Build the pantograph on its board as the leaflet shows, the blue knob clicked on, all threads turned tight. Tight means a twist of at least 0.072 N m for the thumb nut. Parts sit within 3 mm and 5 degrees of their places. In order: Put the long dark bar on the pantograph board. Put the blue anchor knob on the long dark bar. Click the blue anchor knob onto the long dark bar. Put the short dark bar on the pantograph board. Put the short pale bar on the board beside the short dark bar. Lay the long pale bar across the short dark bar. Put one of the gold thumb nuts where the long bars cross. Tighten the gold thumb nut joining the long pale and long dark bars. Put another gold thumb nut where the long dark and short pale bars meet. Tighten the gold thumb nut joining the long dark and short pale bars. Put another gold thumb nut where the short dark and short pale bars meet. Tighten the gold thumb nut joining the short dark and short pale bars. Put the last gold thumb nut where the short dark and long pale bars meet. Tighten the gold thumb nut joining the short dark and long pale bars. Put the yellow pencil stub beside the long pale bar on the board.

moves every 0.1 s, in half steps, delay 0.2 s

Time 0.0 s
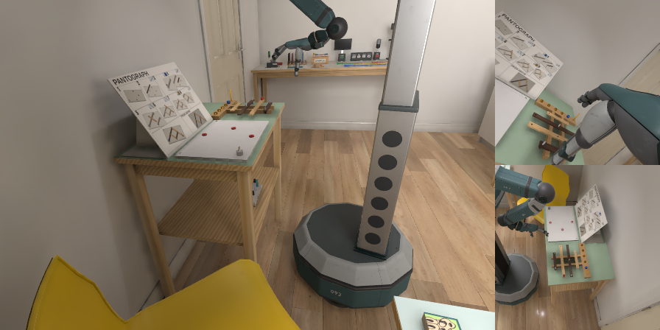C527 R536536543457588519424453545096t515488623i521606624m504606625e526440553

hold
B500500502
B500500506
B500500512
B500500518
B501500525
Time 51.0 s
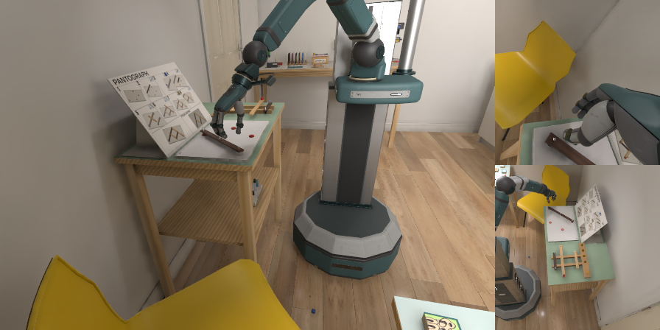C527 R483567441500600500416500446035t515522624i521572625m504572625e567463499

R602500499500488500500
R611500498500488500500
R612500499501486498500
R612500499501486498500
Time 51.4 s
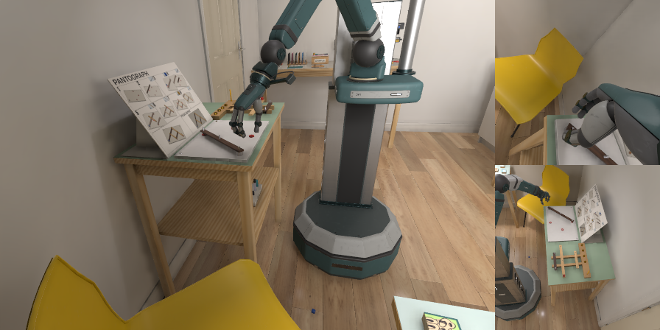C527 R502567442499600500420499440037t515520625i521573625m504573625e577455502

R612502496501484498500
R612508496501484498500
R610518495500484497500
R602538496498484499500
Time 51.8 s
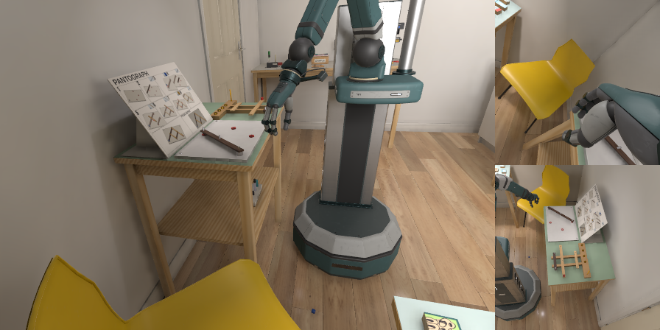C527 R525568442499600500427500432037t515520625i521573625m504573625e589449505

R593560497500484500500
R572582497501486498500
R552596496501490498500
R533606498
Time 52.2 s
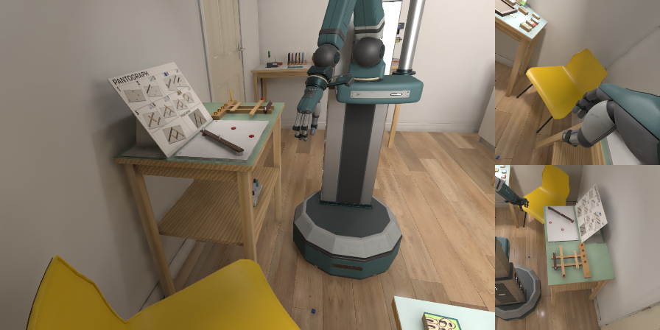C527 R545577442499600500435499424037t515520625i521573625m504573625e590450500

R518608500498498499500
R511610499
R508612499500498500500
R507610501
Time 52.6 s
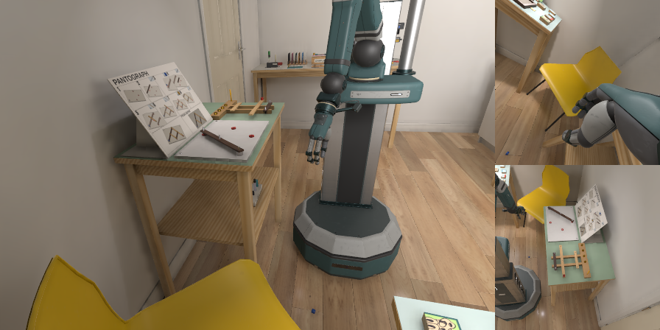C527 R551600442500600500438500422037t515520625i521573625m504573625e579464484

R509610502
R509610502
R509612502500498500500
R507610501
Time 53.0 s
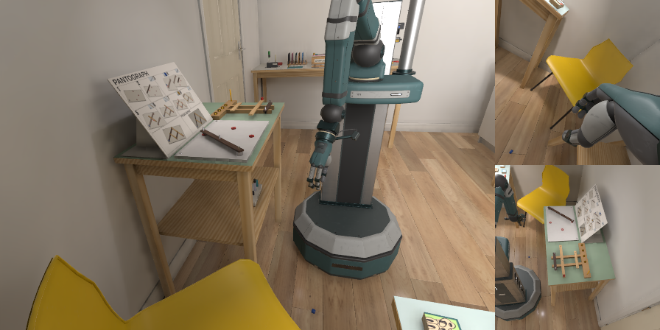C527 R553623442501600500439500421037t515520625i521573625m504573625e570485471

R507608501
R506606502
R506600502499498502500
R506584502
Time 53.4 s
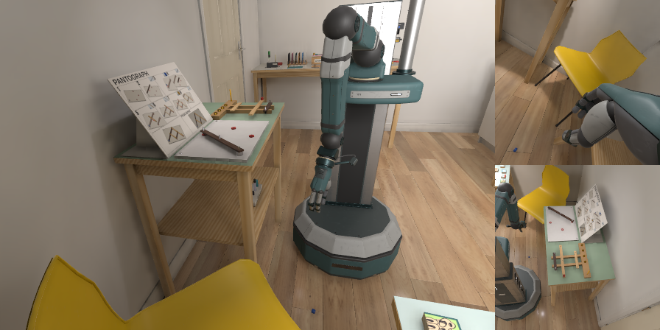C527 R555647443501600500439501420037t515520625i521573625m504573625e566509464

R504562501
R503534500
hold
hold
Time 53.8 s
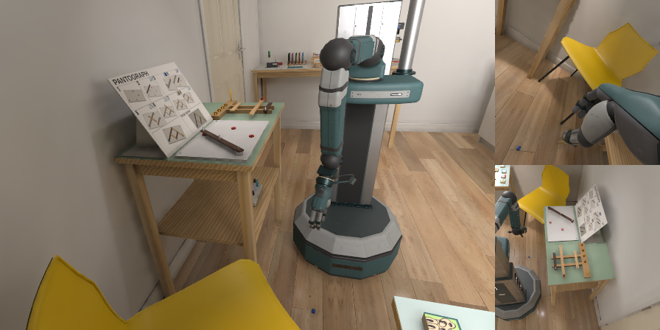C527 R556663443500600500440500420037t515520625i521573625m504573625e565523462

hold
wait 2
R502502501
R502508501e500508500
R500516500e500516500
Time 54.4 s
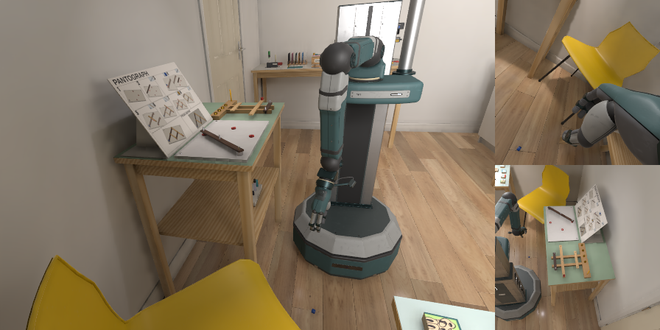C527 R556664443500600500440500420037t515520625i521573625m504573625e565523462

R500524500e500524500
R500528500e500528500
R500534500e500534500
R500540500e500540500
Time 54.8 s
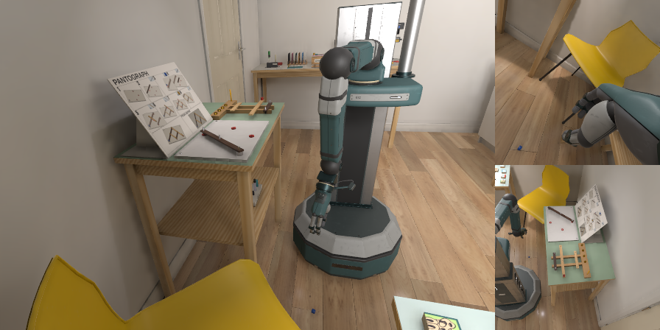C527 R556669443500600500440500420037t515520625i521573625m504573625e565528462

R500546500e500546500
R498550499e500550500
R500550500e500550500
R500546500e500546500
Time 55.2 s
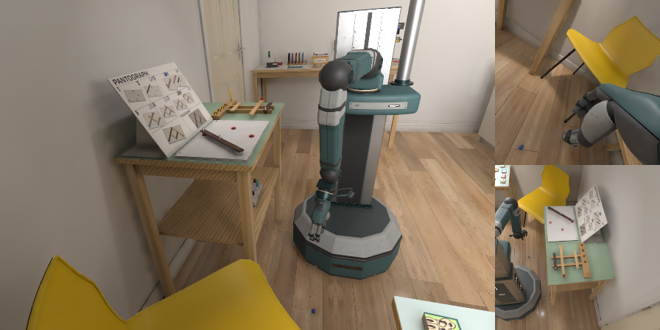C527 R556678443500600500440500420037t515520625i521573625m504573625e565538462

R500540500e500542500
R500536500e500536500
R500536500e500536500
R500536500e500536500
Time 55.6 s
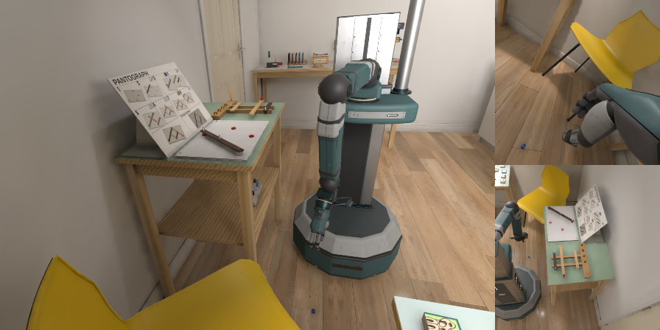C527 R556688443500600500440500420037t515520625i521573625m504573625e565547462

R500532500e499534502
R500530500e500530500
R500530500e500530500
R500530500e499530502
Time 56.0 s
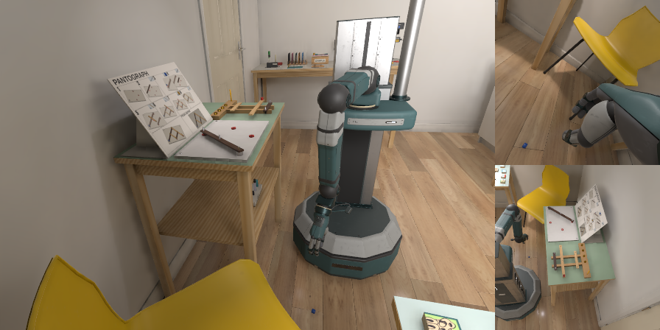C527 R556695443500600500440500420037t515520625i521573625m504573625e565554462

R500526500e499528502
R500524500e498526499
R500524500e498524499
R500524500e498524499
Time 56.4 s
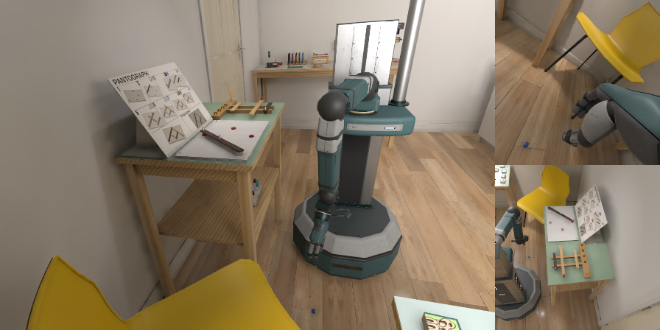C527 R556700443500600500440500420037t515520625i521573625m504573625e565560462

R500524500e498524499
R500522500e498524499
R500524500e498524499
R500524500e498524499
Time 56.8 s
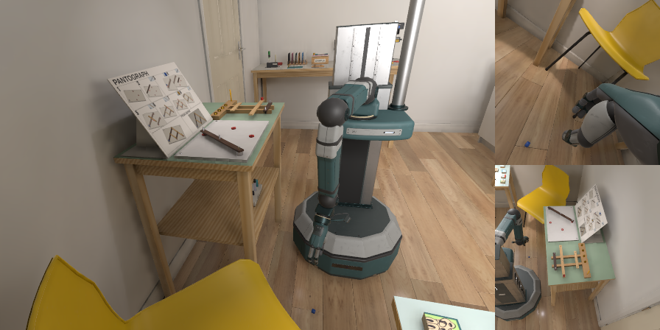C527 R556706443500600500440500420037t515520625i521573625m504573625e565565462

R500524500e498526499
R500524500e498524499
R500524500e498526499
R500524500e498524499
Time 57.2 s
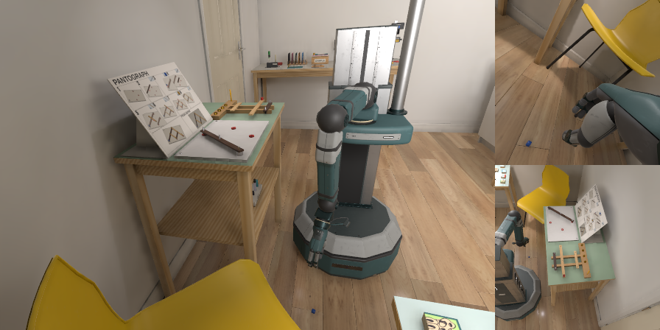C527 R556711443500600500440500420037t515520625i521573625m504573625e565570462

R500524500e498524499
R500524500e498526499
R500524500e498524499
R502524501e498524499
